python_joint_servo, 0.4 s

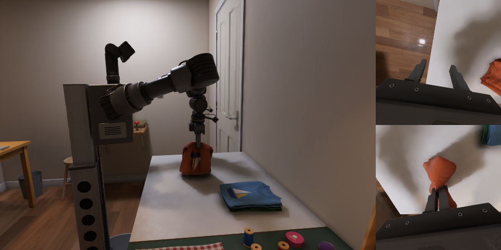R joints 112 32 -109 125 -66 10 10, 445 -177 181, 3 13 -99, -13 -98 -13, 5. L joints 110 19 -114 92 -72 18 -29, 559 169 177, 0 0 -100, -19 -98 0, 58. Torso joints 717. Base. Camera 148 -1148 468, 24 95 -18, 97 -25 -2
right.servo_j([1.963, 0.567, -1.907, 2.179, -1.152, 0.172, 0.176])
right.gripper.move(0.005)
left.servo_j([1.921, 0.333, -1.984, 1.614, -1.262, 0.316, -0.500])
left.gripper.move(0.058)
torso.move(0.717)
base.move(0.000, 0.000, 0.000)

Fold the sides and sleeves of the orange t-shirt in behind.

right.servo_j([2.048, 0.572, -1.885, 2.170, -1.182, 0.276, 0.162])
left.servo_j([1.918, 0.333, -1.984, 1.615, -1.260, 0.313, -0.499])
torso.move(0.718)
